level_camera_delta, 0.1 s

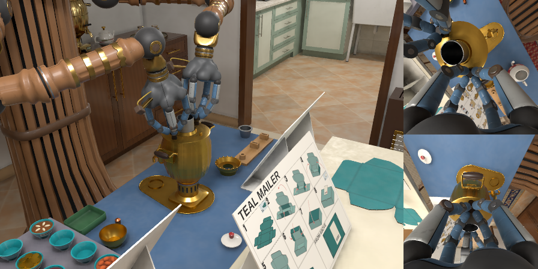R -100 500 1053, 14 97 22, -27 -17 95, 13, tips 0 -14 177, 18 0 179, 2 18 179, -17 1 178. L -26 499 1166, -14 97 -22, -90 -3 43, 15, tips 0 16 179, 19 -1 180, 1 -18 179, -14 0 177. Base. Camera 1504, -1 45 89, 100 2 0

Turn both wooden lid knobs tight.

R500506502507546511487t500501499i489499494m498491496r507499497 L499507500494547490485t500499500i496502498m499504498r495498504 B500500500
